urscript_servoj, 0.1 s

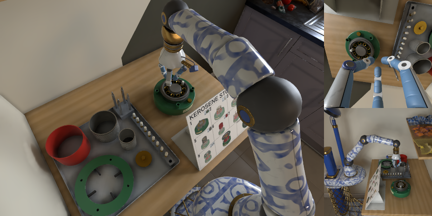R joints -5 34 -20 67 9 81 -82, 591 -73 1121, -1 -4 -100, 36 93 -4, 20, tips 0 -18 147, 15 9 147, -16 9 147. Torso joints 570. Base. Camera 264 264 1636, 39 -37 -84, -62 -78 5
servoj([-0.0814, 0.5937, -0.3419, 1.1742, 0.1524, 1.4099, -1.4351])
rq_move(220)
set_thumb([0.000, -0.018, 0.147])
set_index([0.015, 0.009, 0.147])
set_middle([-0.016, 0.009, 0.147])
set_torso([0.570])
set_base([0.000, 0.000, 0.0000])

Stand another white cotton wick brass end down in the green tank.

servoj([-0.2173, 0.4942, -0.4115, 1.2862, 0.1636, 1.4204, -1.2384])
rq_move(219)
set_index([0.015, 0.008, 0.147])
set_middle([-0.015, 0.008, 0.146])
set_torso([0.572])
set_base([0.000, 0.000, 0.0004])
